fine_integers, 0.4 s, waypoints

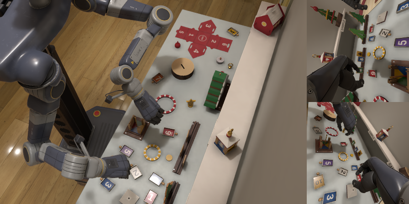R 329 -360 155, 0 0 -100, 84 54 0, 7, tips 15 31 124, 15 62 125, 6 44 75, -10 40 66, -22 39 59. L 409 -110 131, 36 25 -90, -58 81 0, 14, tips 15 -27 125, 15 -67 126, 6 -44 74, -10 -40 66, -21 -39 60. Base. Camera 566 -665 1208, -14 49 -86, 98 21 -4
32945,-35951,15547,14987,27599,-40,721,1509,3085,12421,1542,6238,12546,636,4374,7452,-988,3989,6598,-2156,3926,5931,40898,-11033,13102,-8270,25727,1875,1371,1535,-2653,12452,1537,-6659,12565,637,-4390,7388,-994,-4000,6605,-2099,-3923,5967,0,0,0

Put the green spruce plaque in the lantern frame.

32939,-35963,15522,14995,27601,-39,756,1487,3042,12415,1489,6253,12559,624,4365,7464,-993,3988,6602,-2132,3928,5928,46303,-11007,12317,-15291,25753,1097,508,1534,-3370,12298,1549,-5761,12404,638,-4395,7193,-994,-3998,6402,-2120,-3906,5826,-1,1,0
